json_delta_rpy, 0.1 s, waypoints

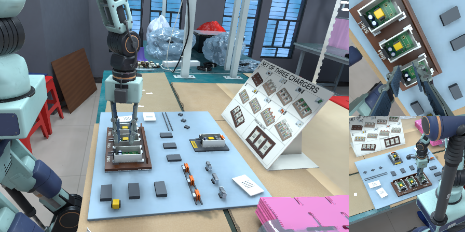R 336 6 84, 1 0 -100, 96 -27 1, 30. Base. Camera 290 -722 489, 24 88 -41, 97 -23 8

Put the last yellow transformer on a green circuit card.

{"arm": {"position": {"x": -9.8, "y": -69.7, "z": 2.0}, "rotation": {"roll": -0.1, "pitch": 0.1, "yaw": -25.7}}, "base": {"forward": 0.2, "left": 0.5, "turn_left": 0.0}}
